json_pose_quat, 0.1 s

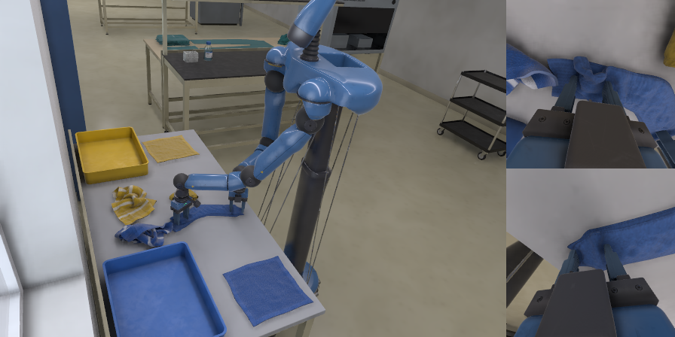R 275 3 838, 0 0 -100, 96 -27 0, 50. L 559 42 838, 0 0 -100, -78 -62 0, 49. Base. Camera 703 1431 2045, -27 -80 -54, -96 26 11
{"right": {"position": [0.275, 0.003, 0.838], "rotation": [0.001, -0.797, -0.604, 0.001], "gripper": 0.050}, "left": {"position": [0.559, 0.042, 0.838], "rotation": [0.002, 0.900, -0.436, 0.000], "gripper": 0.049}, "base": [0.000, 0.000, 0.000]}

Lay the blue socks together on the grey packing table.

{"right": {"position": [0.274, 0.004, 0.841], "rotation": [0.001, -0.797, -0.604, 0.002], "gripper": 0.049}, "left": {"position": [0.560, 0.043, 0.840], "rotation": [0.001, 0.900, -0.436, -0.001]}}
